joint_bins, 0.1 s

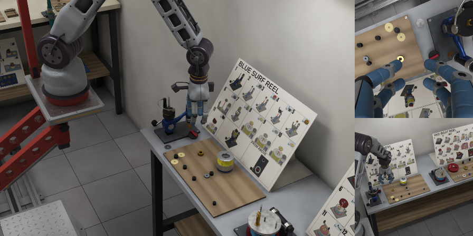R joints 44 31 114 0 35 -116, 600 -349 136, -1 1 -100, 32 95 0, 36, tips 19 -27 147, 18 25 147, -18 24 146, -18 -24 147. Torso joints 481. Base. Camera -119 -1538 1105, 39 72 -58, 88 -47 1

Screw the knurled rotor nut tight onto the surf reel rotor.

130 136 122 128 126 132 68 128 128 128 128 131 129 128 130 129 128 125 129 128 128 128 128
